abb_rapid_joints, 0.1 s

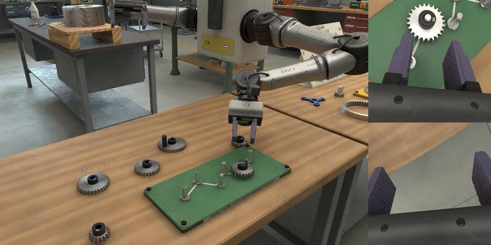R joints 98 15 -68 89 -91 89 6, 542 45 355, 25 38 -89, 92 -37 10, 94. L joints 63 85 -82 124 23 -74 -83, 459 518 91, 60 52 -61, 66 -75 0, 38. Torso joints 303. Base. Camera 1041 1018 493, -54 -72 -43, -80 60 -1
T_ROB_R: MoveAbsJ [97.6,14.8,-67.7,89.0,-91.5,88.6,6.2], vmax, fine, tool0;
T_ROB_R: g_MoveTo 94.0;
T_ROB_L: MoveAbsJ [62.9,85.4,-82.4,123.6,22.9,-73.8,-83.5], vmax, fine, tool0;
T_ROB_L: g_MoveTo 38.4;
Set_torso [303.3];
Set_base [0.0,0.0,0.0];

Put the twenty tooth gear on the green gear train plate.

T_ROB_L: MoveAbsJ [61.4,83.2,-82.5,132.6,21.8,-89.2,-74.1], vmax, fine, tool0;
T_ROB_L: g_MoveTo 55.2;
